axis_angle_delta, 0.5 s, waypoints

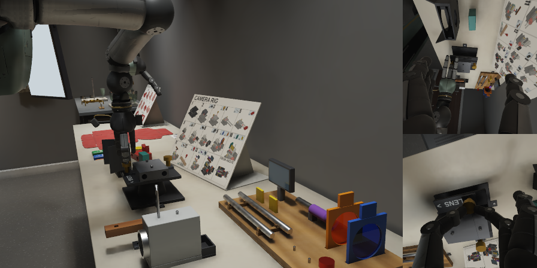R 354 120 105, -1 -1 -100, 16 99 -1, 12, tips 0 -15 142, 23 81 144, 0 15 144, -23 88 140. L 451 355 279, -1 -48 -88, 100 0 -1, 126, tips 0 76 145, 23 -74 147, 0 -74 147, -23 -74 147. Base. Camera 207 -991 406, 33 92 -21, 94 -35 -5

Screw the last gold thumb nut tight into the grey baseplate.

right position: 0.0 -0.3 -0.4; rotation: -0.02 -0.01 -1.00 49.5; gripper: 0.0; thumb: 0.0 0.3 -0.1; index: 0.0 0.3 -0.2; middle: 0.0 -1.1 -0.3; ring: 0.0 -0.5 0.2
left position: 0.1 -0.1 0.0; rotation: 0.98 -0.07 -0.19 0.1
base: 0.0 0.0 0.0
